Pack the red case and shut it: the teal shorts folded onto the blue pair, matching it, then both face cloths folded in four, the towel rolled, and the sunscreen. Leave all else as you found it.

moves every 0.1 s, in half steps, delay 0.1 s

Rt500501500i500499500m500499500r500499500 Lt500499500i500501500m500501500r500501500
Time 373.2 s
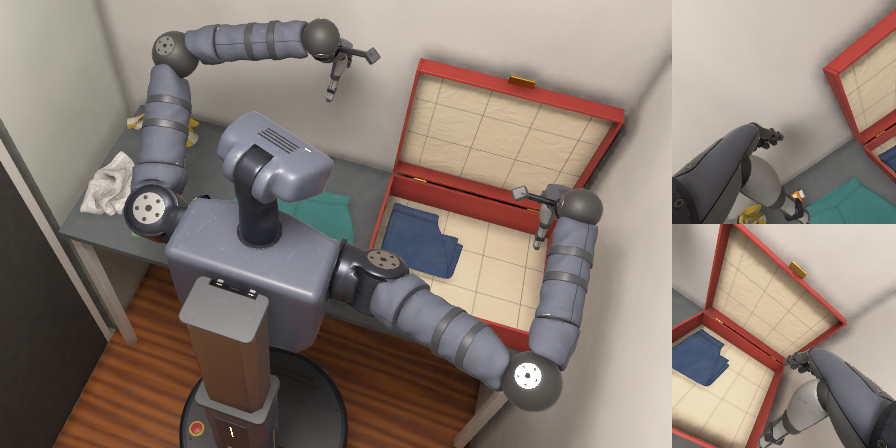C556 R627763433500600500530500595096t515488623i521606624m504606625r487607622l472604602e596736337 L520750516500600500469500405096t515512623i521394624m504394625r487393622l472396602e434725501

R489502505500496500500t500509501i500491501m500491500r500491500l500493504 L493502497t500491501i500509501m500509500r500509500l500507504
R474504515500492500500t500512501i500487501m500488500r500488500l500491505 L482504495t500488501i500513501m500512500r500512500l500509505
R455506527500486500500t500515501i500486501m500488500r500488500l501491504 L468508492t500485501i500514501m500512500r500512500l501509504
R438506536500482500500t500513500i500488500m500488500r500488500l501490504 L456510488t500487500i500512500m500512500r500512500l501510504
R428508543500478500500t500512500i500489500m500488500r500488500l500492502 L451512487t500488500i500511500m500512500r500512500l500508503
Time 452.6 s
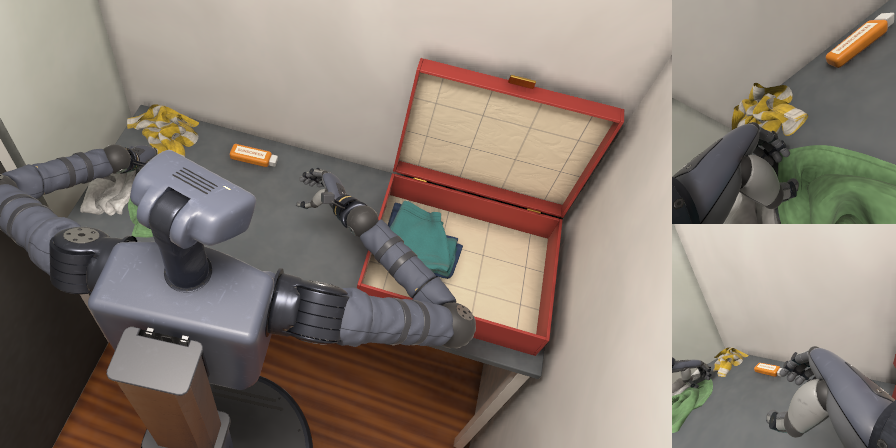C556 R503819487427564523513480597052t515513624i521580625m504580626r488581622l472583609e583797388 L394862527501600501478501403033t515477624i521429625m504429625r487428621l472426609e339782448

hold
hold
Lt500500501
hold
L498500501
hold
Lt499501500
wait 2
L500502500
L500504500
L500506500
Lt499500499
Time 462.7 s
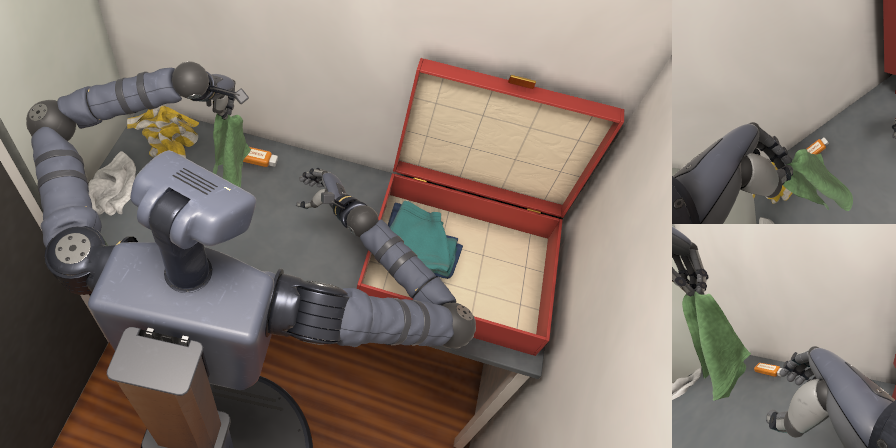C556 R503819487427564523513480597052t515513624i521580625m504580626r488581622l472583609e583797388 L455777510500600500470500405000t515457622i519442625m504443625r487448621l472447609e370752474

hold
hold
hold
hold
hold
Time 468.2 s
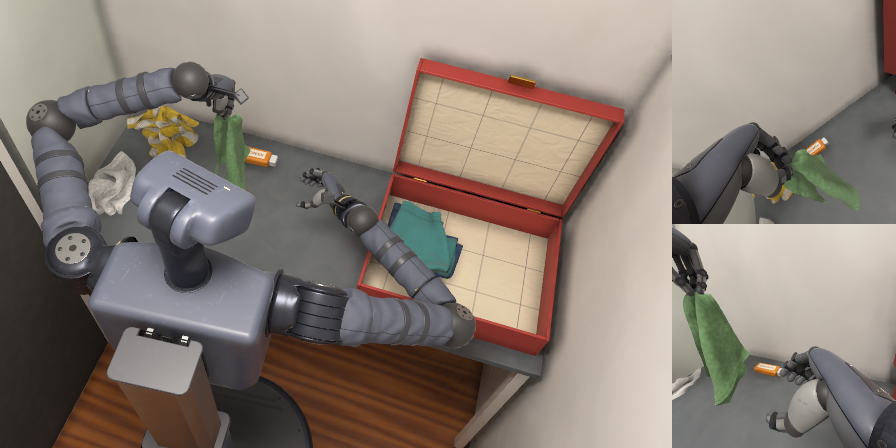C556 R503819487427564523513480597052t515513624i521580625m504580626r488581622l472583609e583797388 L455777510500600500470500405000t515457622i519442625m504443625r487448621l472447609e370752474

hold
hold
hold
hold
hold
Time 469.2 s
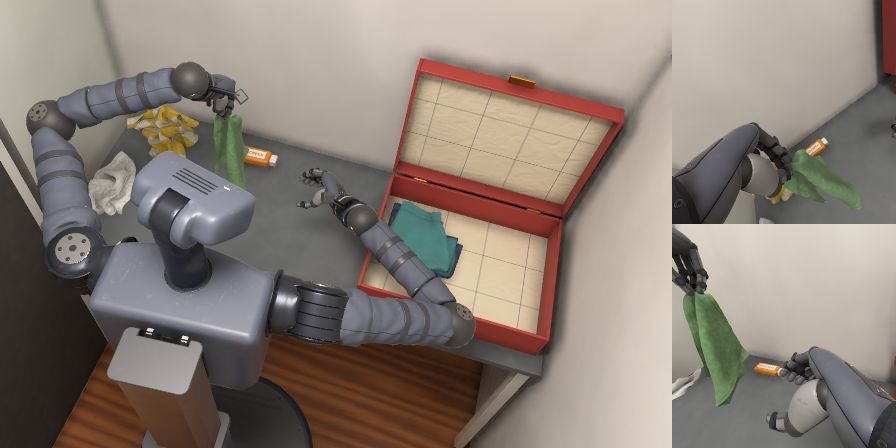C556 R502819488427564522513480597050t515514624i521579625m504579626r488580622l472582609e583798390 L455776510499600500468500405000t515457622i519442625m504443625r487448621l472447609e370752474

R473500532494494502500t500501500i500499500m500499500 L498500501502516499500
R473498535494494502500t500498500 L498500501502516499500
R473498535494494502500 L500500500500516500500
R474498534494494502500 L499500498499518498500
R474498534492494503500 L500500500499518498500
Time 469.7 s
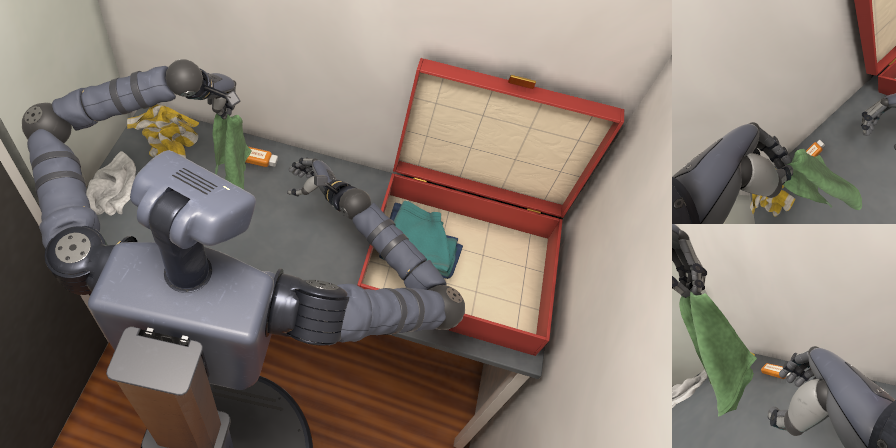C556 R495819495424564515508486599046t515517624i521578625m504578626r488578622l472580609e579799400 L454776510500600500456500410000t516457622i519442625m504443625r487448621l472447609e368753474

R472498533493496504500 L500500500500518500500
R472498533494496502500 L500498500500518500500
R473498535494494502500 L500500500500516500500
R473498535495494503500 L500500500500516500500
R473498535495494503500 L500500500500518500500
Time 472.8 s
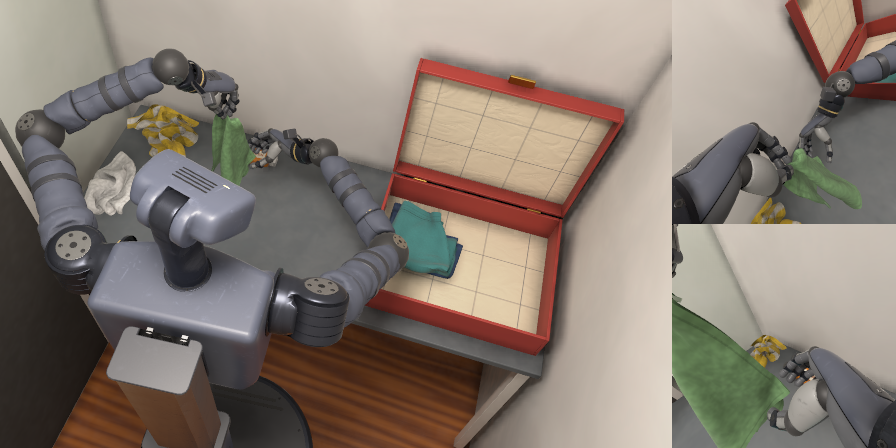C556 R468825517422560483479500598047t515516624i521578625m504578626r488578622l472580609e551802433 L454777510501600500426500432000t516457622i519441625m504443624r487448621l472447609e364757472

hold
hold
hold
hold
hold
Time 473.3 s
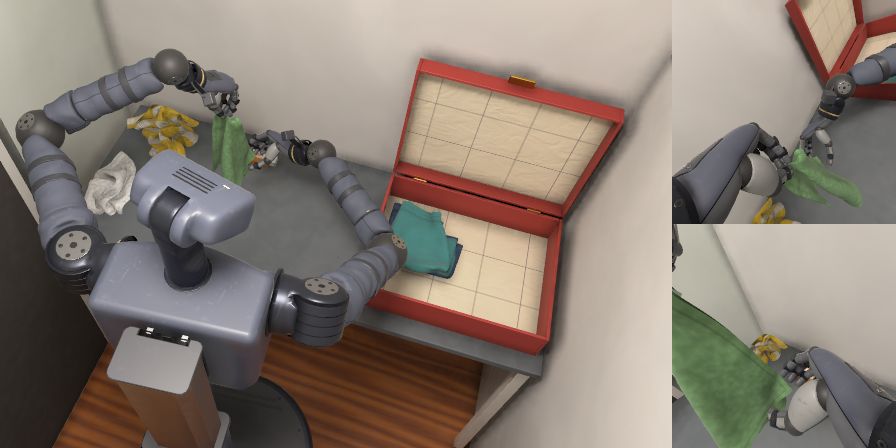C556 R468825517422560483479500598047t515516624i521578625m504578626r488578622l472580609e551802433 L454776510501600500426500432000t516457622i519441625m504443624r487448621l472447609e364757472

R497498499i500499500m500499500r500499500
R490498499t500504500i500495500m500494500r500495500l500495500
R484500501
R488500500t500504500i500495500m500494500r500495500l500495500
Rt500503500i500495500m500494500r500495500l500495500
Rt500503500i500495500m500494500r500495500l500495500
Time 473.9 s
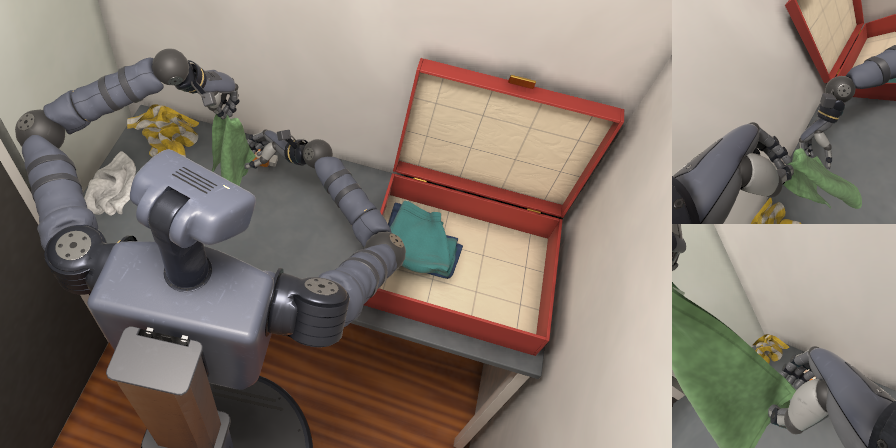C556 R465825517422560483479500598035t515521624i521571625m504570626r488572622l472574609e550802434 L454777510501600500426500432000t516457622i519441625m504443624r487448621l472447609e364757472

Rt500503500i500495500m500494500r500495500l501495500
Rt500504500i500495500m500494500r500495500l501495500
Rt500504500i500495500m500494500r500495500l500495500
Rt500504500i500495500m500494499r500495500l500495500
Rt500504500i500495500m500494499r500495500l500495500
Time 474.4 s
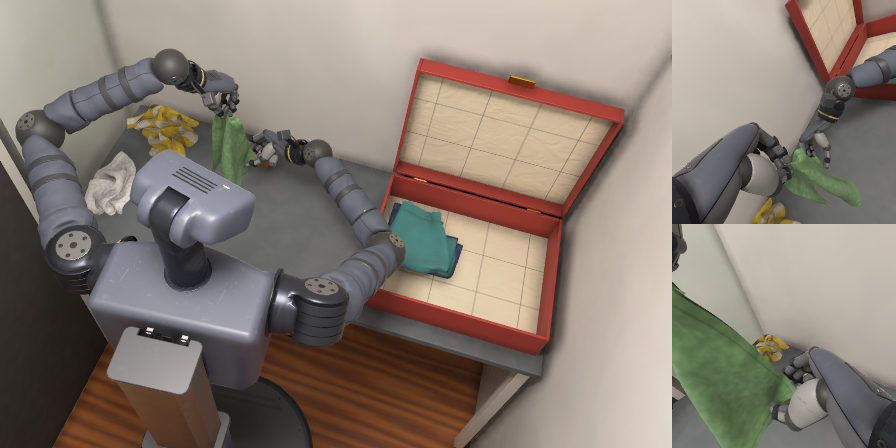C556 R465825517422560483479500598021t515526624i521563625m504560625r488564622l472566609e550802434 L454777510501600500426500432000t516457622i519441625m504443624r487448621l472447609e364757472

Rt500504500i500495500m500495500r500495500l500495500
Rt500504500i500495500m500496500r500495500l500495500
Rt500504500i500495500m500495500r500495500l500495500
Rt500505500i500494500m500495500r500495500l500494500
Rt500505500i500494500m500495500r500495500l500494500
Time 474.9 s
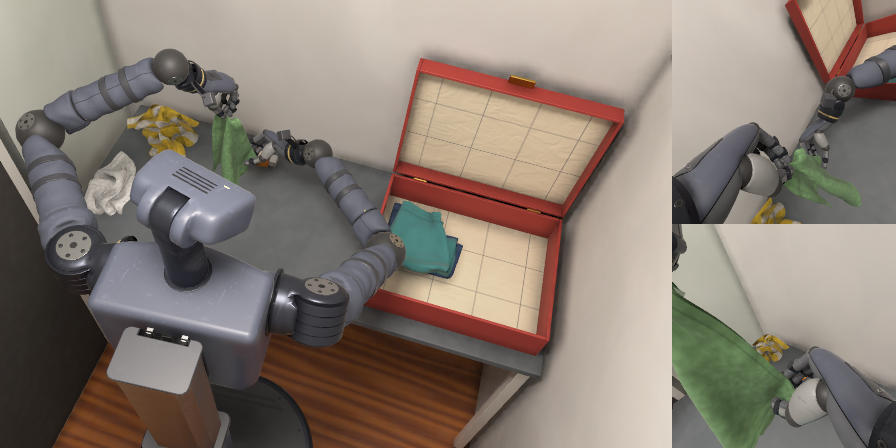C556 R465825517422560483479500598008t515532624i521555626m504552625r488556622l472557609e550802434 L454777510501600500426500432000t516457622i519441625m504443624r487448621l472447609e364757472

Rt500505500i500494499m500495500r500494500l500494500
Rt500505500i500494499m500496500r500494500l500494500
Rt500506500i500494499r500494500
Rt500507500
Rt500505499i499496499
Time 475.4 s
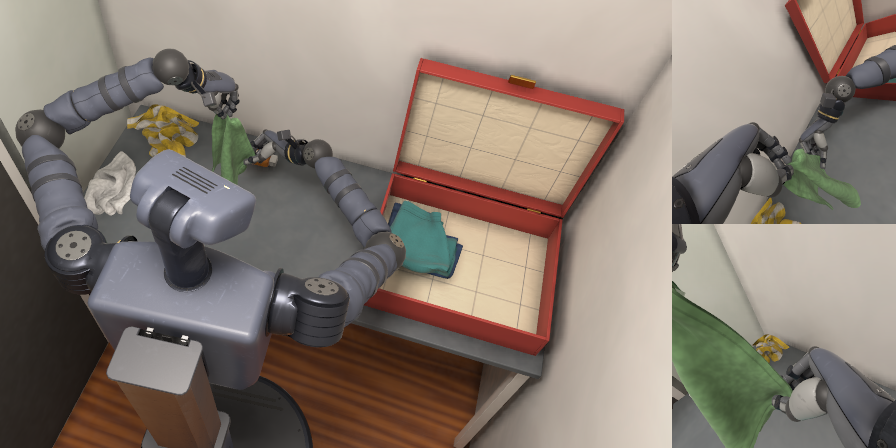C556 R465825517422560483479500598000t515535626i522552626m504548626r488547622l472550610e550802434 L454777510501600500426500432000t516457622i519441625m504443624r487448621l472447609e364757472

Rt501518494i498489496m501495498
Rt503530487i498482492m501491495
Rt505537482i498479490m501490494
hold
Rt505536483
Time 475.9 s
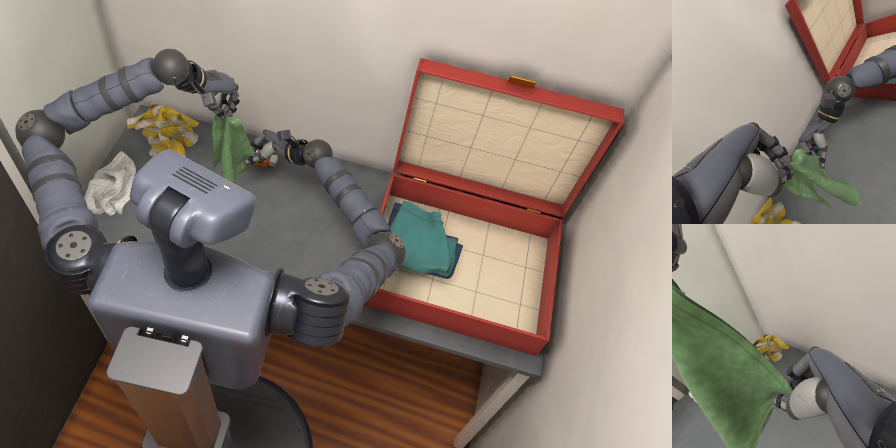C556 R465825517422560483479500598000t515536625i520551626m507547625r488547622l472549609e550802434 L454777510501600500426500432000t516457622i519441625m504443624r487448621l472447609e364757472

hold
hold
hold
hold
hold
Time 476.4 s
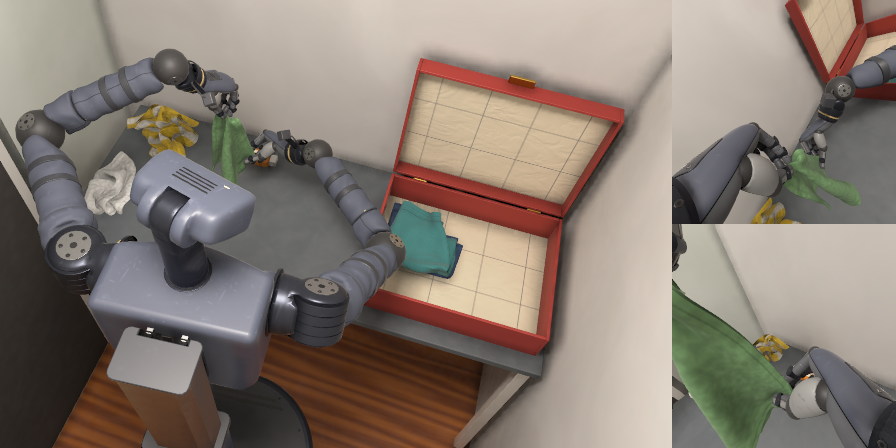C556 R465825517422560483479500598000t515536625i521551626m508547626r488547622l472549609e550802434 L454777510501600500426500432000t516457622i519441625m504443624r487448621l472447609e364757472

hold
hold
hold
hold
hold
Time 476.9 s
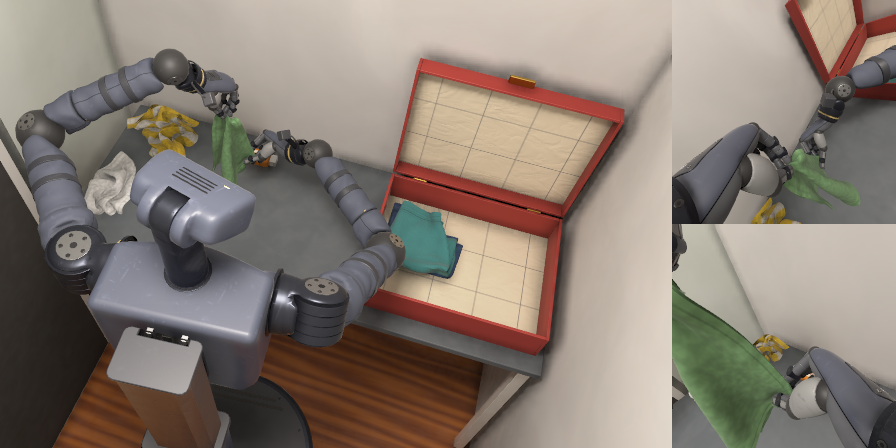C556 R465825517422560483479500598000t515536625i521551626m508547626r488547622l472549609e550802434 L454777510501600500426500432000t516457622i519441625m504443624r487448621l472447609e364757472

hold
hold
hold
hold
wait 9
R509498496501502497500 L500502500
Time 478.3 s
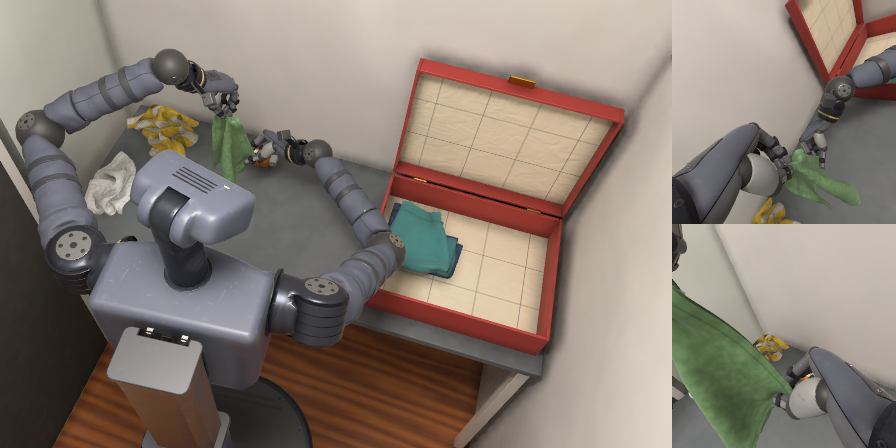C556 R465825517422560483479500598000t515536625i521551626m508547626r488547622l472549609e550802434 L454777510501600500426500432000t516457622i519441625m504443624r487448621l472447609e364757472

R523496492501504494500 L501506502499498498500
R537492487501508494500 L505510504499494498500
R545488485500510493500e544482480 L506512506498492497500
R548486483501508490500e546476479 L506514506498492497500
R548482483501508490500 L504516507496492498500
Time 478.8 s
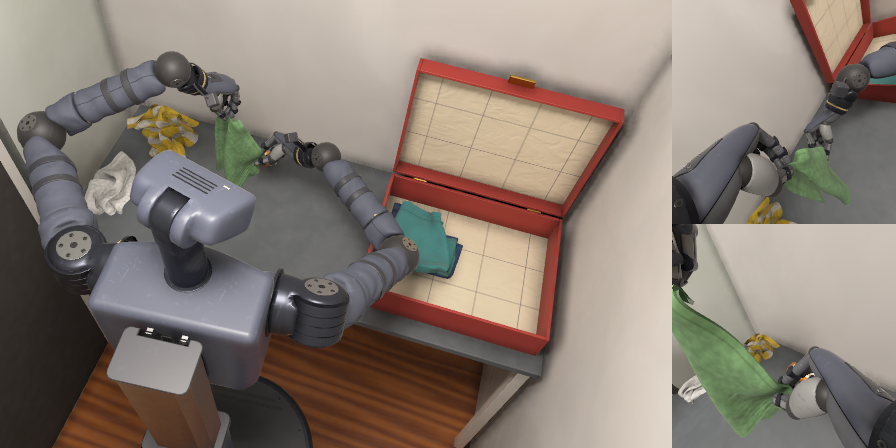C556 R475823514425565489486500599000t515536625i521551626m508547626r488547622l472549609e560798429 L455779511503600498430501429000t516457622i519441625m504443624r487448621l472447609e364758472

R546482482502510492500 L504516507496492498500
R544482483502510492500 L504516507498492497500
R543480486499508491500 L507516507498492497500
R543476486499508491500 L509516506498492497500
R541476485502510492500 L507516507497492495500
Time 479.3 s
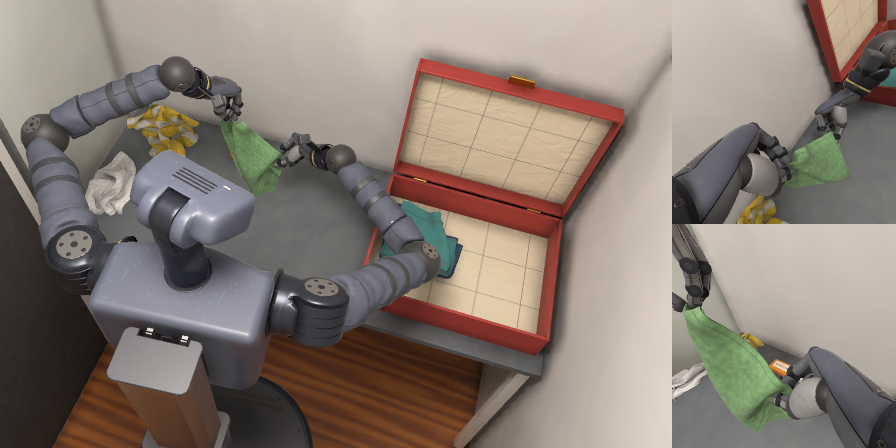C556 R488818510430571496494501600000t515536625i521551626m508547626r488547622l472549609e569793423 L457784513506600496436500423000t516457622i519441625m504443624r487448621l472447609e365761473

R539476486502510492500 L506518506497492495500
R537474487501510490500 L506518506497490495500
R536472486500510488500 L507518507498490497500
R536468486498510487500 L508520509497488495500
R536466489498510487500 L510520508497488495500
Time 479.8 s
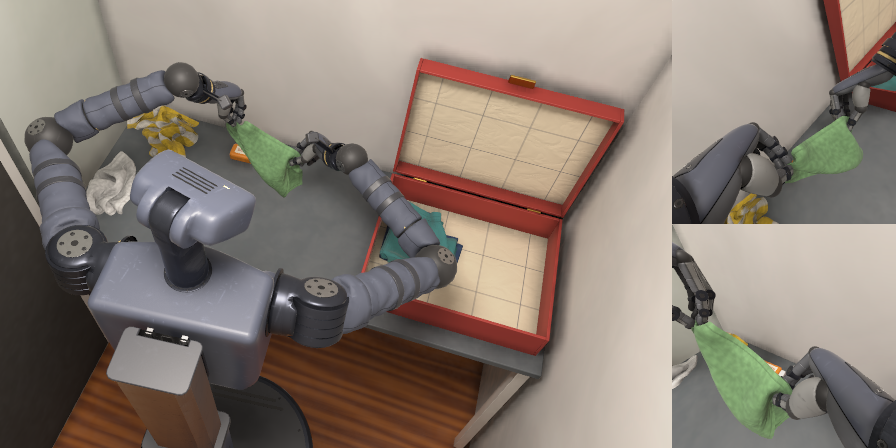C556 R498810507438578503505500600000t515536625i521551626m508547626r488547622l472549609e576787417 L459789515511599493443501418000t516457622i519441625m504443624r487448621l472447609e366764473

R533464488498510487500 L510520508497488495500i501519493e507504503
R531460489498510487500e517466493 L510522508497486495500
R530458487498510487500 L510520508497486495500t503475488r500501500
R528458489500510488500 L509520506497488495500m501509497
R521466491499508491500 L508518504497490495500l500501500
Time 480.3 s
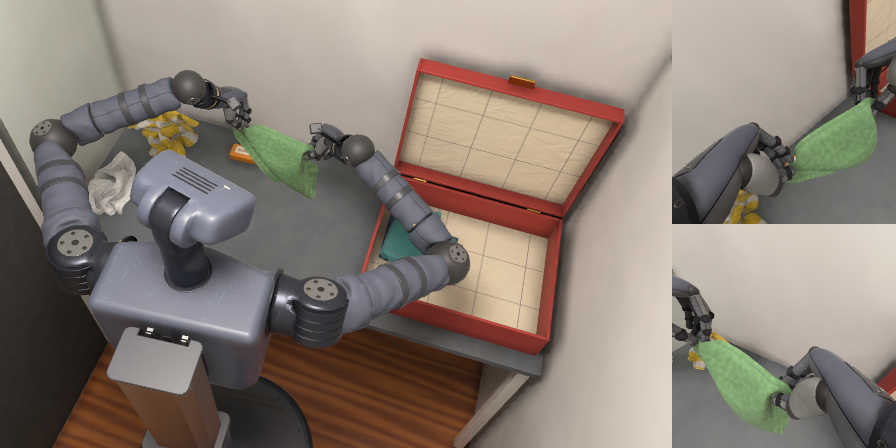C556 R507800504448585508514500599000t515536625i521551626m508547626r488547622l472549609e580779416 L462795517517598492453500412000t518458622i524442626m504443625r487449621l472447609e368766474

R516476495498506494500 L507514503498494497500t501474487i496519492m500510496r500501500
R508488497
R503496501499500498500 L501502502500498500500
Li499520492
R500500500
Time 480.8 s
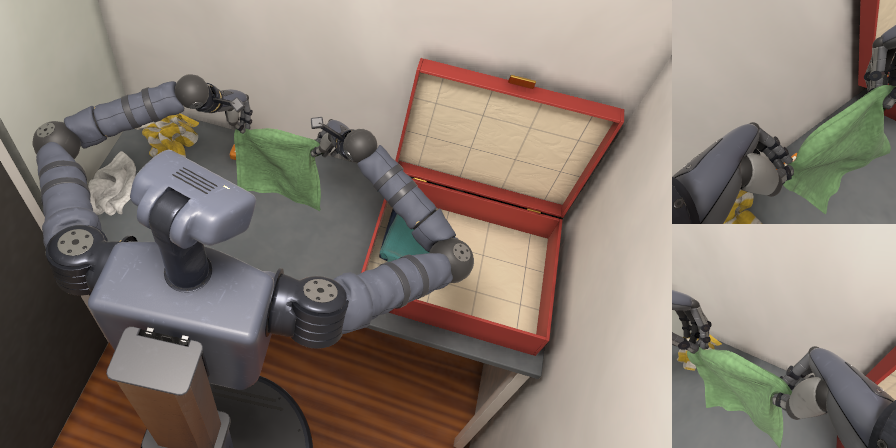C556 R510797503451587508517500599000t515536625i521551626m508547626r488547622l472549609e580777416 L463796518518598491457500410000t517458623i521442626m503443625r487450621l472448609e369767474

hold
Lt501473487m501510496r500501500l500501500
hold
hold
Lt500472486m501509496r500501500
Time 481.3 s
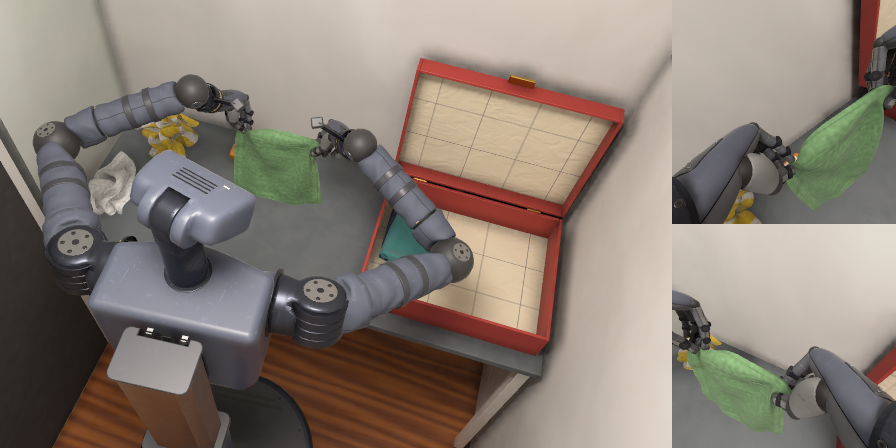C556 R510797503451587508517500599000t515536625i521551626m508547626r488547622l472549609e580777416 L463796518518598491457500410000t518456623i525442626m503448624r487450621l472448609e369767474

Li495521491l500501500
Lr500501500
hold
Lt502487493i493510496m501505498r500501500l500501500
Lt503492496
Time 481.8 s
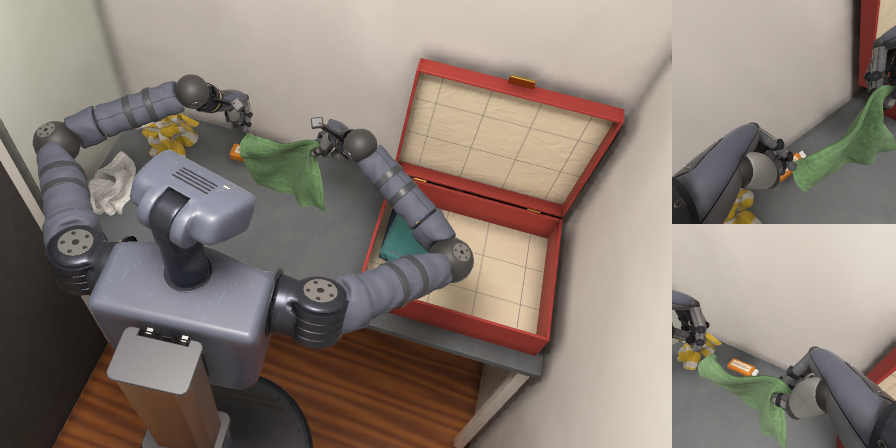C556 R510797503451587508517500599000t515536625i521551626m508547626r488547622l472549609e580777416 L463796518518598491457500410000t515440615i524455622m504452623r487452621l472449609e369767474

Li496507497
Lt504492495i498512494r500501500l501501500
Lm501505498r500497500l501497500
hold
Lt504495497i497508496m501504498l500497500
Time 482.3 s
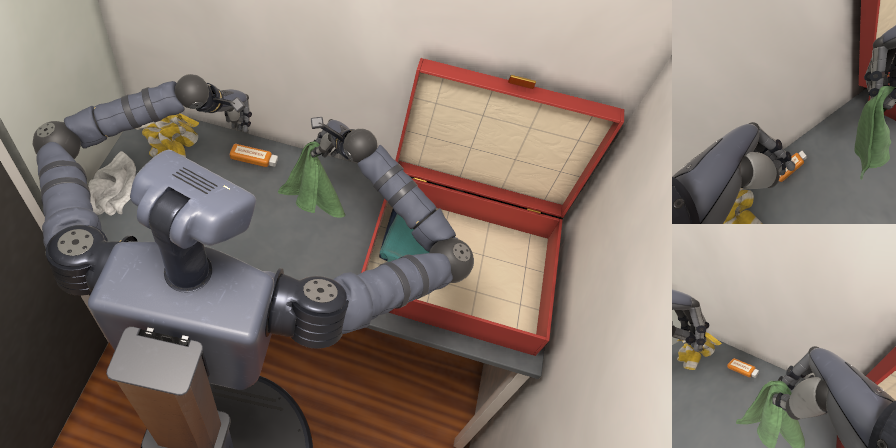C556 R510797503451587508517500599000t515536625i521551626m508547626r488547622l472549609e580777416 L463796518518598491457500410000t514439616i522454623m504451623r487450621l473448609e369767474

Lt502502502i499503497m500501499
Lt501510506i500499499m500499500
Lt500517509i502495500m500497501
Lt499518509
Lt499517508i501496501m500497501
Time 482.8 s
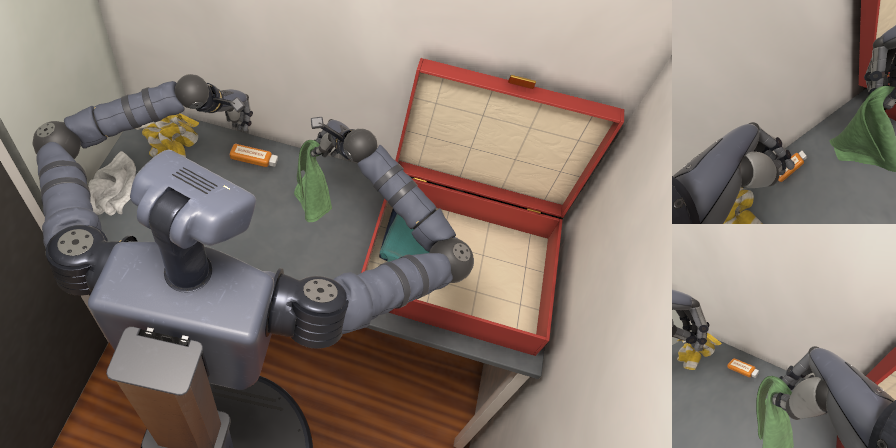C556 R510797503451587508517500599000t515536625i521551626m508547626r488547622l472549609e580777416 L463796518518598491457500410000t514440618i523451622m503450624r487449621l473447609e369767474

Lt498517507
Lt498518506i501497502
Li501497502
Lt497517505i502498502
hold
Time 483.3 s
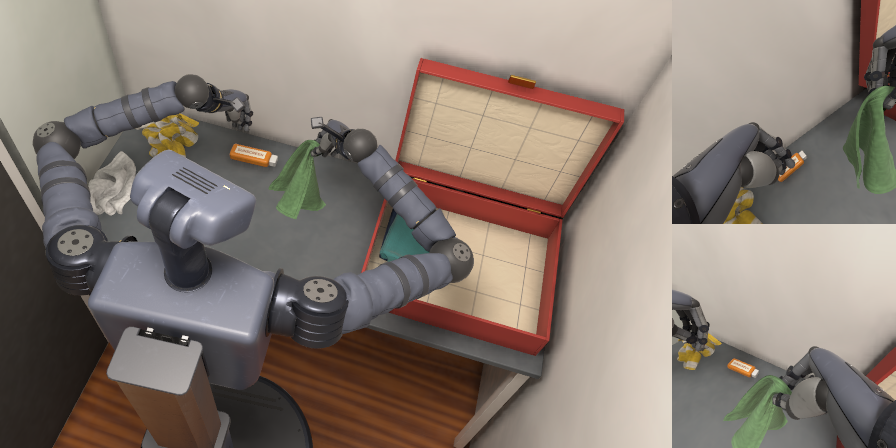C556 R510797503451587508517500599000t515536625i521551626m508547626r488547622l472549609e580777416 L463796518518598491457500410000t514441618i523451623m503450624r487449621l473447609e369767474

hold
Lt496516505
hold
Li502496502
Lt495515505i502496502
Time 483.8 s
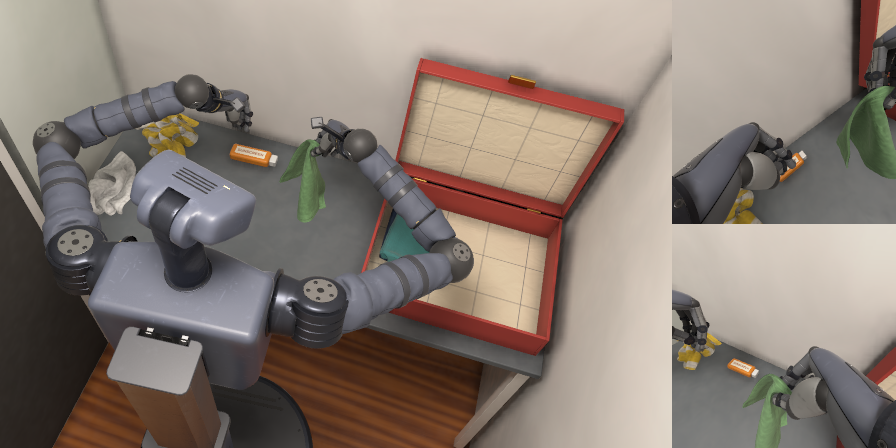C556 R510797503451587508517500599000t515536625i521551626m508547626r488547622l472549609e580777416 L463796518518598491457500410000t515443617i524452623m504451623r487449621l473447609e369767474

Lm499496502
hold
hold
hold
Li502498501
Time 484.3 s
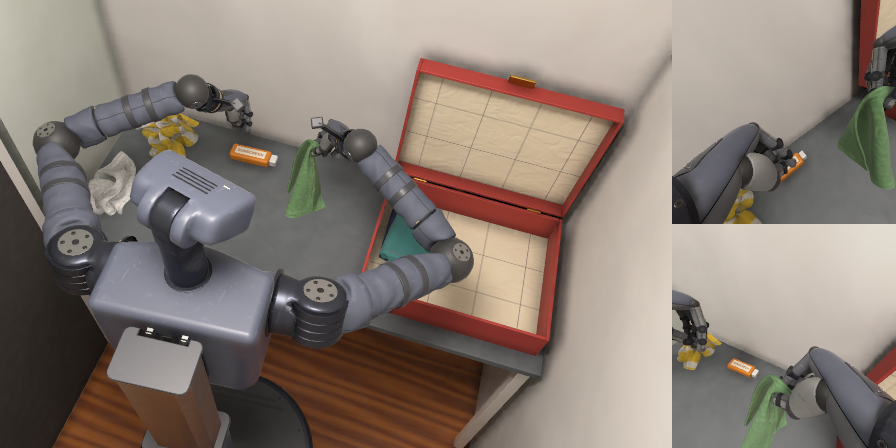C556 R510797503451587508517500599000t515536625i521551626m508547626r488547622l472549609e580777416 L463796518518598491457500410000t515445618i525450624m503452623r487449621l473447609e369767474

hold
Li501498501
hold
hold
hold
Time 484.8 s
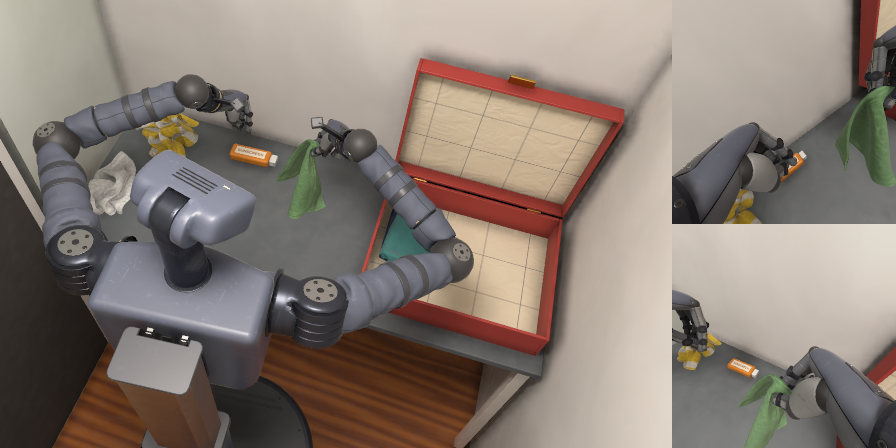C556 R510797503451587508517500599000t515536625i521551626m508547626r488547622l472549609e580777416 L463796518518598491457500410000t515447618i527448625m503452623r487449621l473447609e369767474

hold
hold
hold
hold
hold
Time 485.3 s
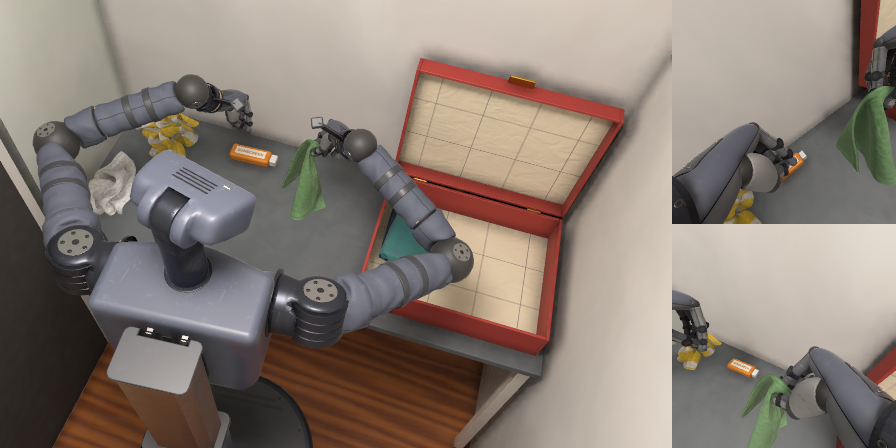C556 R510797503451587508517500599000t515536625i521551626m508547626r488547622l472549609e580777416 L463796518518598491457500410000t515448619i527448625m503451623r487449621l473447609e369767474

hold
hold
Li499500500
hold
hold
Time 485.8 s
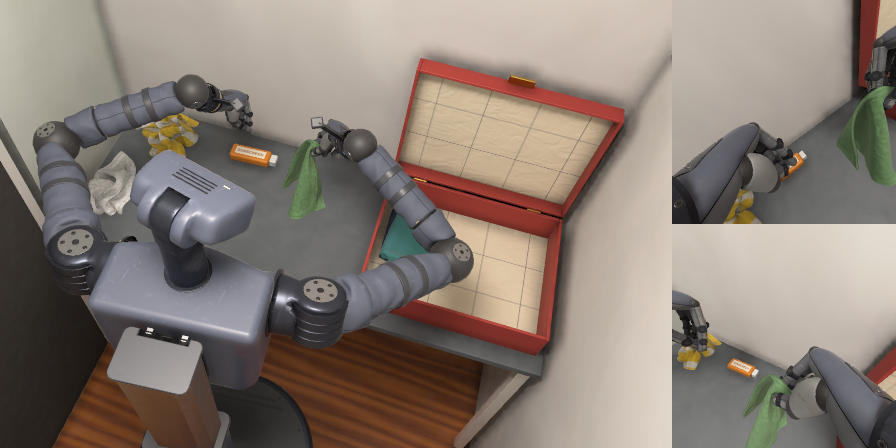C556 R510797503451587508517500599000t515536625i521551626m508547626r488547622l472549609e580777416 L463796518518598491457500410000t515449619i526448626m503451623r487449621l473447609e369767474

hold
Lt495509503
hold
hold
hold
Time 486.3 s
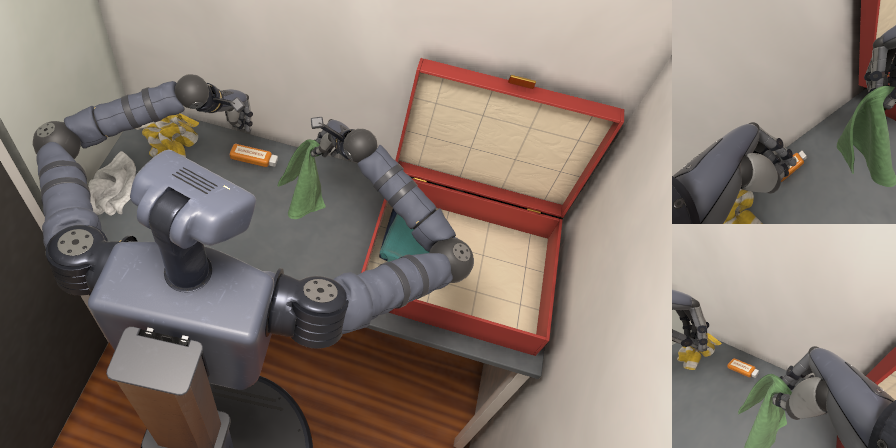C556 R510797503451587508517500599000t515536625i521551626m508547626r488547622l472549609e580777416 L463796518518598491457500410000t515449619i526448626m503451623r487449621l473447609e369767474

Lt495509503
hold
hold
Li500501499
hold
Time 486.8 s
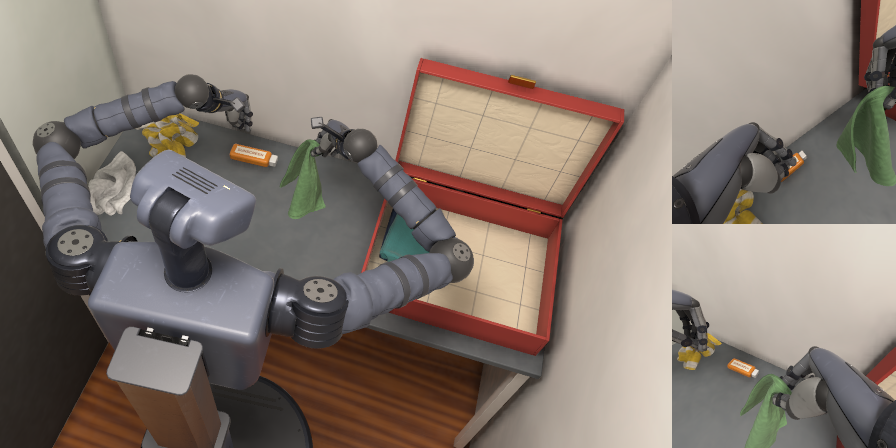C556 R510797503451587508517500599000t515536625i521551626m508547626r488547622l472549609e580777416 L463796518518598491457500410000t515449619i526448625m503451623r487449621l473447609e369767474

hold
hold
hold
hold
hold
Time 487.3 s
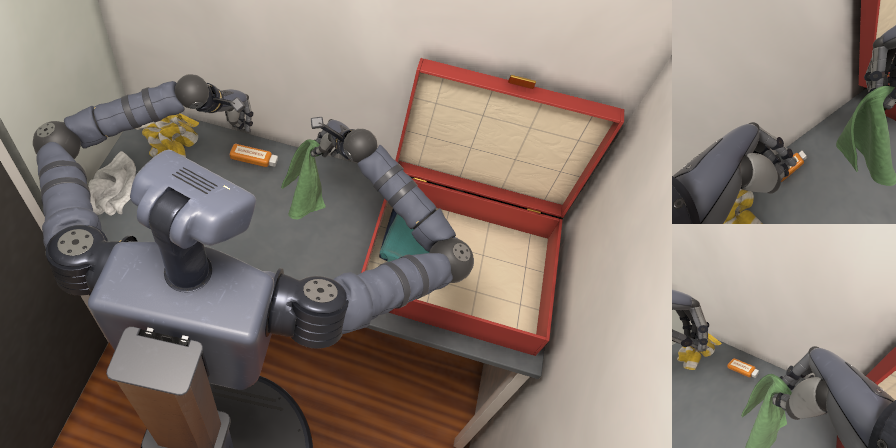C556 R510797503451587508517500599000t515536625i521551626m508547626r488547622l472549609e580777416 L463796518518598491457500410000t515449619i526449625m503451623r487449621l473447609e369767474

Li499500500
hold
hold
hold
hold
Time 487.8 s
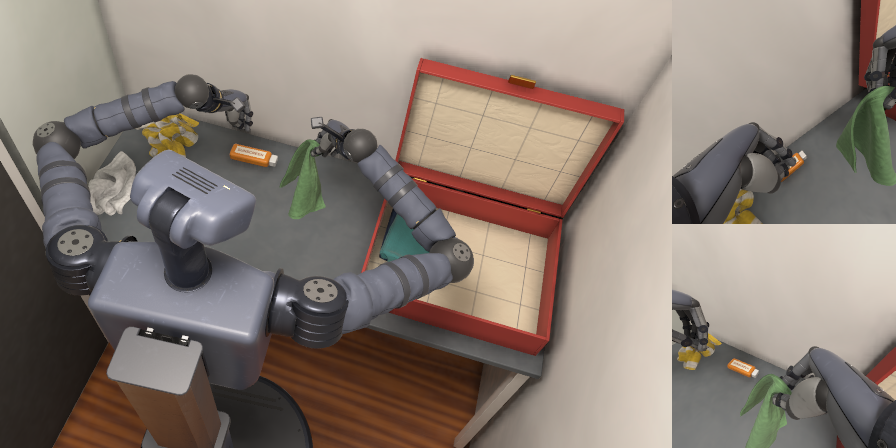C556 R510797503451587508517500599000t515536625i521551626m508547626r488547622l472549609e580777416 L463796518518598491457500410000t514449619i525448625m503451623r487449621l473447609e369767474

hold
hold
hold
hold
hold
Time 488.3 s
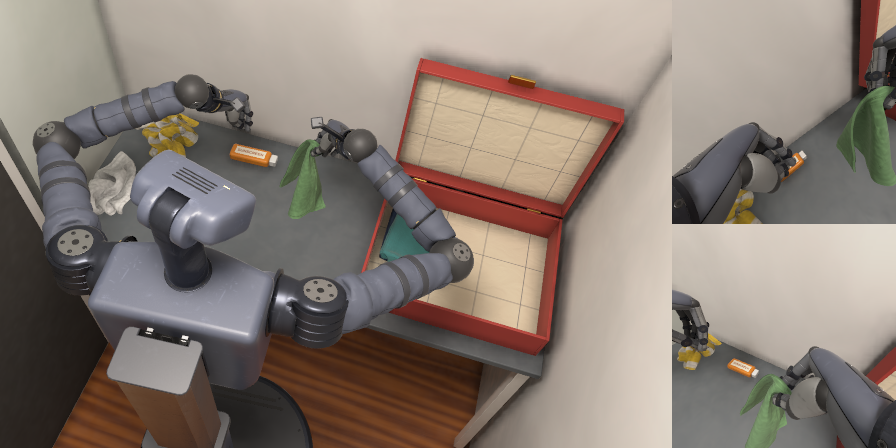C556 R510797503451587508517500599000t515536625i521551626m508547626r488547622l472549609e580777416 L463796518518598491457500410000t514449619i525448625m503451623r487449621l473447609e369767474

hold
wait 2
Lt495510503
R499498498500502500500 L497500499t495511503i500499500m498495502r500499500l499499500
R496494498500506500500 L493502497499496496500t494520504i501492501m499487503r500491501l499491501
R495490496500510500500 L488502496499492491500t494531505i502481502m498476504r500484501l499480501
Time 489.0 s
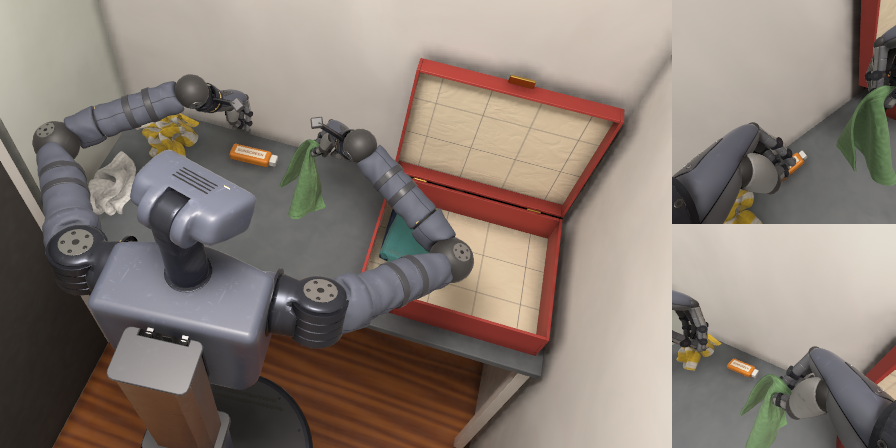C556 R510796503451587509518500598000t515536625i521551626m508547626r488547622l472549609e580777416 L463796518519598491457500410000t513452620i525448625m502449624r487448621l472446609e369767474

R494484494499512498500 L483504492497490488500t498529502i500476501m499477501r500480500l500477500
R491482494499516498500 L480506492495488484500t502519501i498483500m501488499r501487499
R491482494501518497500 L482506490495486484500t503509500i497491499m502492499r500490499l501491499
R491484494501516497500 L482508490496486483500t503502500m502496499r500492500
R491484494499516498500 L486508490496486483500i498499500
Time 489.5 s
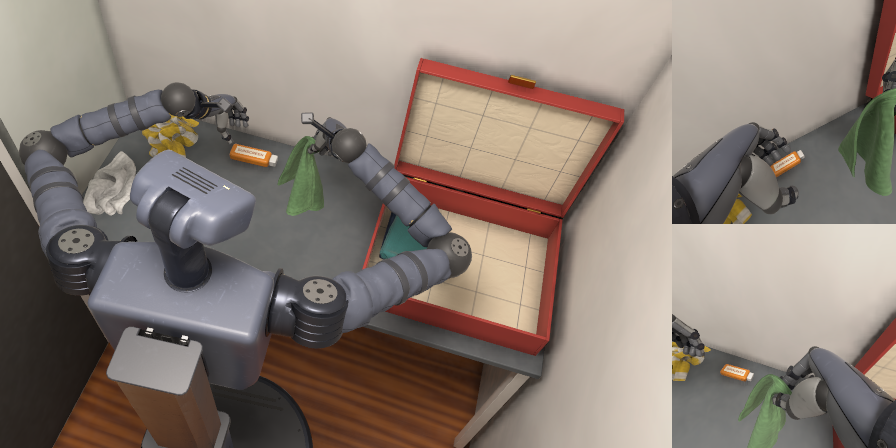C556 R508792502454588516533500595000t515537625i521551626m508547626r488547622l472549609e579776419 L459798515534594491469502405048t512485624i524422626m503422626r488424621l472420609e360772469

R491484494500518500500 L489508491496488486500t502500500r500497500
R491484494500518500500 L490508492496488486500t501500500
R491484494499516498500 L490508492495486484500i499500499
R491484494499516498500 L492510491495486484500t501499500m500501500
R489486495499518498500 L493508493496486483500i499500500
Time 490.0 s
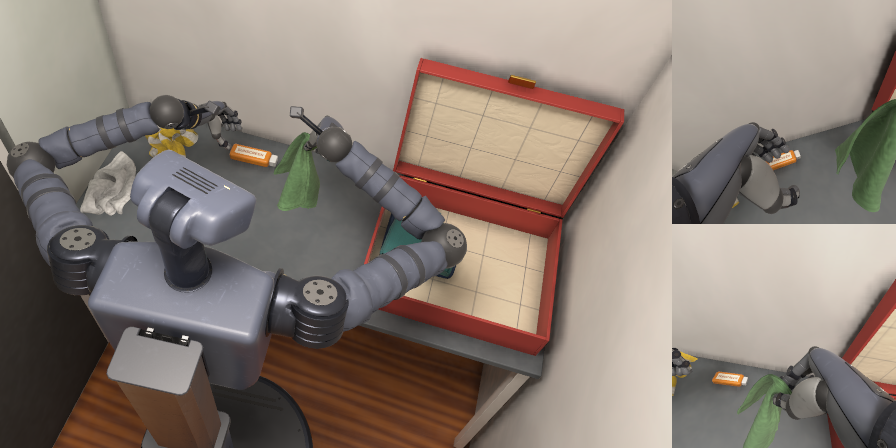C556 R505787500458588523547500588000t515537625i521551626m508548626r488547622l472549609e576774424 L456800513548587492481501402048t513485624i522422625m503422625r488422621l472420609e354776464

R489488495499518498500 L495508496496486483500
R491488494499516498500e487486520 L497510495496486486500t501499501i499500500m501500500
R491488494499516498500e487484520 L499510496498486487500
R491488494499518498500 L501510494500484486500
R491488494499518498500 L503510493501484487500
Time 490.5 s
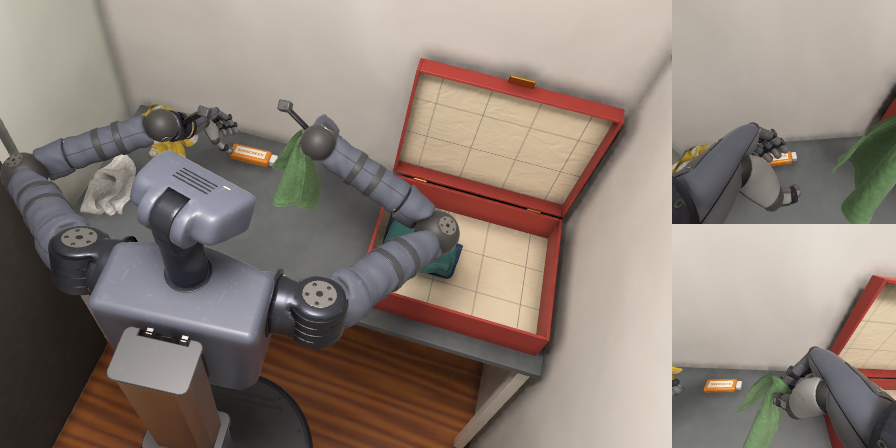C556 R503784499463589528561500579000t515537625i521551626m508548626r488547622l472549609e572771430 L456802512561579498495501400047t515484625i521422625m504422625r488422621l472420609e351781460

R489490495499518498500 L506510494501484487500
R489490495500518500500 L510512493501484487500
R489490495500518500500 L513512491501484487500
R489490495499518498500e479480523 L518512491501484487500e511522498
R489490495499518498500e483474521 L518512491501484487500
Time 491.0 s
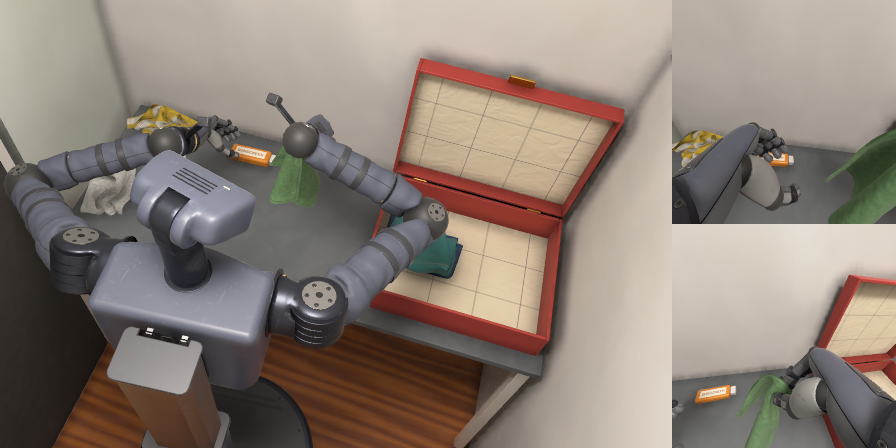C556 R500781498470589534574500567000t515537625i521551626m508548626r488547622l472549609e566767436 L460805510569571509511502401046t515484625i521422625m504422625r488422621l472420609e352787459

R489492495497518499500e480472520 L519512490501484487500
R491492494497518499500e477472520 L521514488501484487500
R489492495499518498500e477476520 L524512489503482486500
R491494494499518498500e480478518 L524514489501484487500
R493494497500514500500e484476513 L519510492501488490500
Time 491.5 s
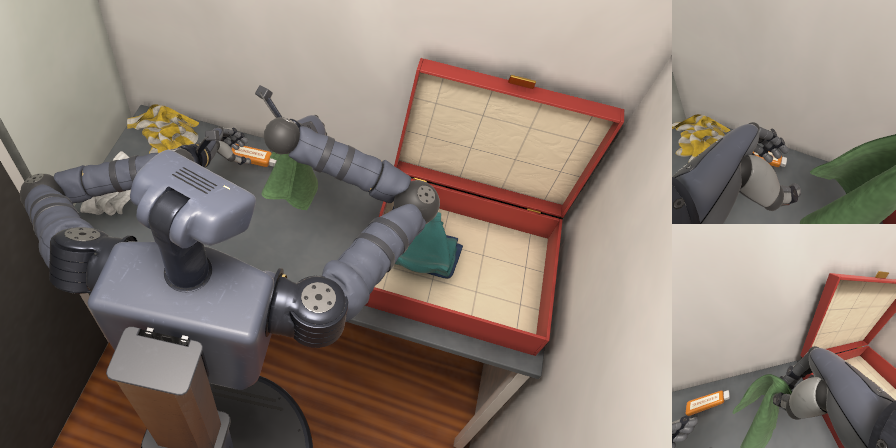C556 R498779496476590537584500554000t515537625i521551626m508548626r488547622l472549609e560761441 L466808508575562521526501404046t515484625i521422625m504422625r488422621l472420609e359797459

R494496499500508500500 L512506497501492494500
L506502498501496497500
L502502499
hold
hold
